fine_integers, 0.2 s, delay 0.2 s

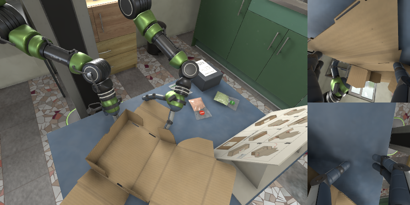R 408 11 18, -12 0 -99, -99 -6 12, 52, tips 0 -29 143, 12 40 147, -12 40 147. L 488 161 32, -20 -77 -60, 98 -11 -18, 126, tips 0 89 137, 12 -87 138, -12 -88 138. Base. Camera 852 -83 640, -53 36 -77, 53 85 3
40802,1113,1796,22296,-20920,-1247,5208,0,-2931,14329,1152,3987,14656,-1151,3987,14650,48772,16105,3169,17588,17237,-10440,12610,0,8905,13671,1152,-8714,13792,-1151,-8789,13795,0,0,0

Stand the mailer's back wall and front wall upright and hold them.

41156,1055,1241,22123,-20770,-1558,9183,0,-6554,14404,1152,4288,14649,-1151,4289,14643,48820,16112,3076,17582,17247,-10442,12610,0,8928,13657,1151,-8747,13824,-1151,-8796,13787,-28,-5,-2
